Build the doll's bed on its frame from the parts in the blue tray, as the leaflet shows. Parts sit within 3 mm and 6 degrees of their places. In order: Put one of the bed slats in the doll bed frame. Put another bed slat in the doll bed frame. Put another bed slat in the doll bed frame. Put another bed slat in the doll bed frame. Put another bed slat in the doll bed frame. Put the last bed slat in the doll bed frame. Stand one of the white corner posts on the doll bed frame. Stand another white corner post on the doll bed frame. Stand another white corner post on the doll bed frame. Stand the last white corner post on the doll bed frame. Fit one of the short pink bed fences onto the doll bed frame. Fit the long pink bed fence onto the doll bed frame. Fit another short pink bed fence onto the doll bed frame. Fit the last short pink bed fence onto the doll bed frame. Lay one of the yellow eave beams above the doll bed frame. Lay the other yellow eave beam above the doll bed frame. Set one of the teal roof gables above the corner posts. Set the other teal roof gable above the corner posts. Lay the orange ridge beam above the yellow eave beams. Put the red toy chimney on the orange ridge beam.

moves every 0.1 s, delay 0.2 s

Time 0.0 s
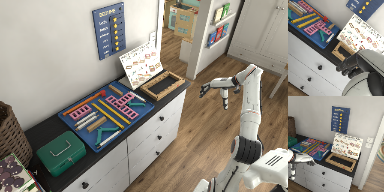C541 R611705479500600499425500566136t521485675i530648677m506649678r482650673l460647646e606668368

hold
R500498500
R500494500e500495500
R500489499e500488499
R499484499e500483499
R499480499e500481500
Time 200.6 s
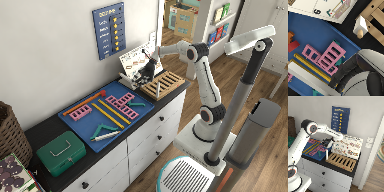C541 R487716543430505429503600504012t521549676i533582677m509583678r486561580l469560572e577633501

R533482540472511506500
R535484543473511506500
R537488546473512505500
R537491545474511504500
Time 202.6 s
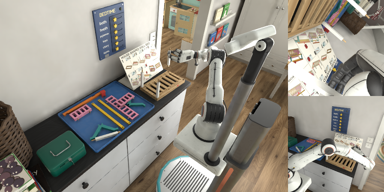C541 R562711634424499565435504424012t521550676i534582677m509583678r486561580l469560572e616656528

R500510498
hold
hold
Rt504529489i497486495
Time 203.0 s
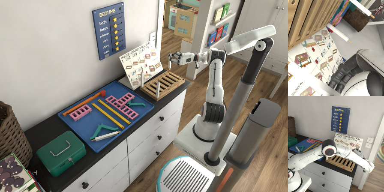C541 R563717635426502567433502426012t521550676i534582677m509583678r486561580l469560572e617658529

hold
hold
R499499498
R498499496
hold
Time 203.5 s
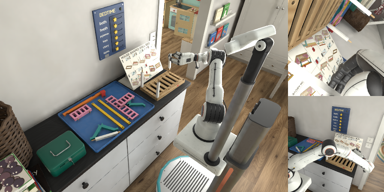C541 R563717635426502567433502426012t521550676i533583678m509583678r486561580l469560572e617658529

hold
hold
R500501499500500501500
R500504499500500503500
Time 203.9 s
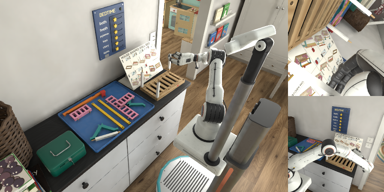C541 R563717634426502567433502426012t521550676i533583678m509583678r486561580l469560572e617657528

R500506500500500503500
R500505500500500502500
R499502499
hold
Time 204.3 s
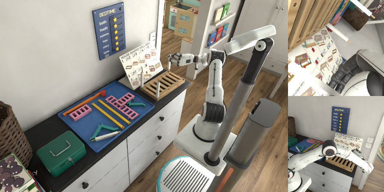C541 R563719635426500567433500426012t521550676i533583678m509583678r486561580l469560572e617660530

R500499498
hold
hold
R500500498
R499502498
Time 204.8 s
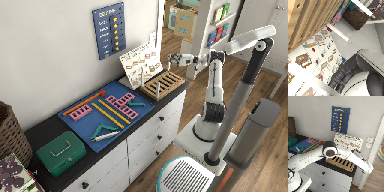C541 R563720635426500567433500426012t521550676i533583678m509583678r486561580l469560572e617660530

R499502498
R500501498
R500500498
R500500498
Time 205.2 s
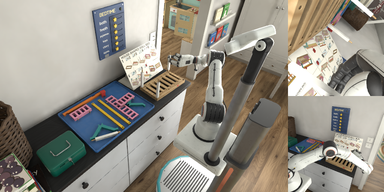C541 R562721634426500567433500426012t521550676i533583678m509583678r486561580l469560572e617661530

R500500499
R500501499
R500501499
R500501498
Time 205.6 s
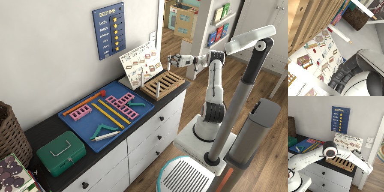C541 R562722634426500567433500426012t521550676i533583678m509583678r486561580l469560572e617661530

R500502498
R500504498
R500504499
R500504499
